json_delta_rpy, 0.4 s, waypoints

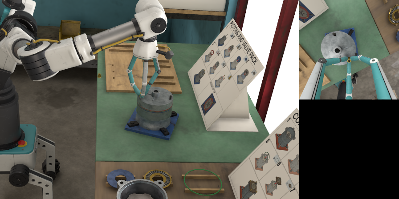R 562 -484 131, 0 1 -100, -90 -44 0, 8, tips 0 -11 199, 10 5 199, -8 4 199. Base. Camera 352 -1747 908, 16 83 -53, 99 -13 9

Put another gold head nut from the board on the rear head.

{"arm": {"position": {"x": 1.1, "y": 0.1, "z": -0.6}, "rotation": {"roll": -0.3, "pitch": -0.2, "yaw": -66.2}, "grip": 0.00, "thumb": {"thumb_x": 0.0, "thumb_y": 9.3, "thumb_z": -3.0}, "index": {"index_x": -12.3, "index_y": -6.6, "index_z": -4.9}, "middle": {"middle_x": 12.2, "middle_y": -7.8, "middle_z": -5.0}}, "base": {"forward": 0.1, "left": -0.2, "turn_left": 0.0}}
